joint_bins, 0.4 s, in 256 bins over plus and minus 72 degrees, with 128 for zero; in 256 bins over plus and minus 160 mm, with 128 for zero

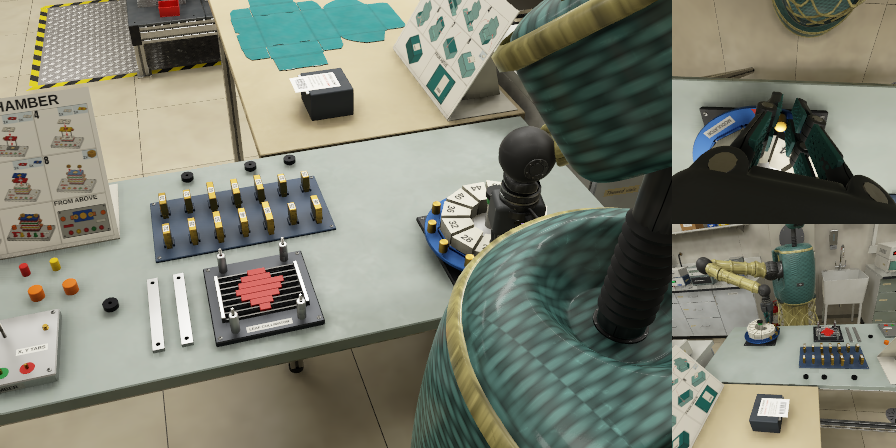R joints 137 69 30 143 88 69 97, 446 -306 69, -1 0 -100, 51 86 0, 16. Torso joints 649. Base. Camera -159 391 899, 66 -39 -64, -51 -86 -1

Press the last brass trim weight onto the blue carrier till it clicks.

126 127 127 128 126 126 129 19 128 128 128 128
